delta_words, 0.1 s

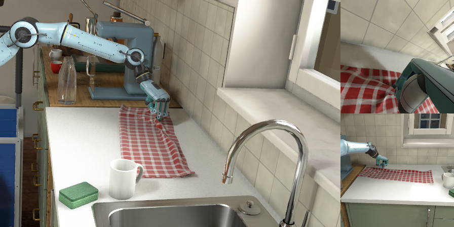R 25 684 1811, 0 100 -9, 89 -4 -46, 0, tips 25 52 96, 21 57 148, 7 52 88, -12 48 79, -26 46 71. Camera 711, 4 34 94, 99 -11 0

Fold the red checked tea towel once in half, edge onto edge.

R left 4 down 7 near 1 cw 1t499501500i500500500m500500500r500500500l500500500
